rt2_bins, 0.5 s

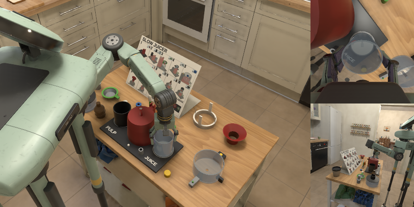R 349 -370 93, 0 1 -100, 31 -95 -1, 88. Base. Camera -441 -549 1100, 69 19 -70, 26 -97 -1

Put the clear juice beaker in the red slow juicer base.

0 128 128 125 127 128 127 35 128 128 128
